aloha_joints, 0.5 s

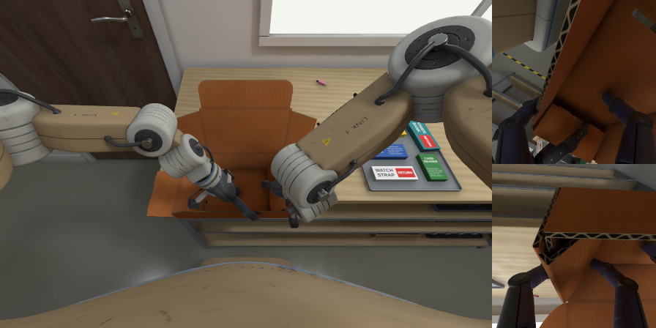R joints 90 -6 -127 115 -73 -45 125, 356 -99 859, 53 4 -84, -2 100 4, 43, tips 0 -27 145, 0 32 147. L joints 72 19 -99 103 -49 -11 18, 297 2 857, -7 -51 -86, 82 46 -33, 88, tips 0 53 146, 0 -51 146. Torso joints 545. Base. Head 0 58. Camera 87 0 1400, 52 0 -85, 0 -100 0
[1.251, 0.337, -1.723, 1.801, -0.857, -0.195, 0.320, 0.69, 0.000, 0.053, 0.146, 0.000, -0.051, 0.146, 1.566, -0.097, -2.214, 2.015, -1.272, -0.790, 2.179, 0.34, 0.000, -0.027, 0.145, 0.000, 0.032, 0.147, 0.545, 0.000, 0.000, 0.000, 0.001, 1.019]

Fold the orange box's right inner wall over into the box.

[1.212, 0.346, -1.722, 1.733, -0.840, -0.112, 0.299, 0.67, 0.000, 0.053, 0.146, 0.000, -0.048, 0.146, 1.557, -0.100, -2.226, 1.989, -1.279, -0.764, 2.154, 0.20, 0.000, -0.017, 0.142, 0.000, 0.015, 0.143, 0.546, 0.000, 0.000, 0.000, 0.001, 1.019]
